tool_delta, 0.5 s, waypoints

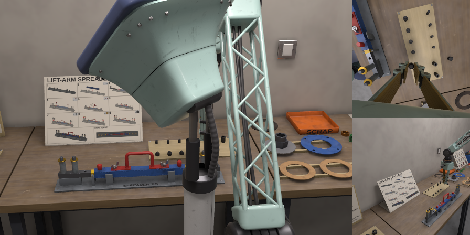R 111 767 1485, 0 100 3, 29 -3 96, 20. Base. Camera 869, 0 42 91, 100 0 0

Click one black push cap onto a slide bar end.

R456394446503498513480 B500500500
